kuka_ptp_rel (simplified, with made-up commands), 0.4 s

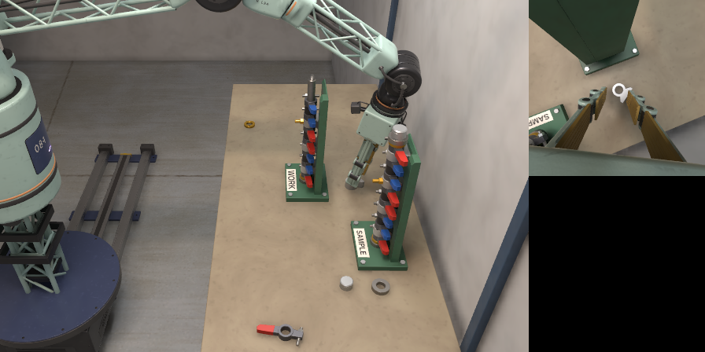R joints 3 75 48 7 68 23, 1024 -23 62, -19 12 -98, 49 87 1, 51. Torso joints 159. Base. Camera 777 -1170 977, -1 78 -63, 100 1 -1

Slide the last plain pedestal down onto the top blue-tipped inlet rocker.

PTP_REL {A1 -2.20, A2 -2.45, A3 5.42, A4 -6.23, A5 -5.39, A6 -26.21}
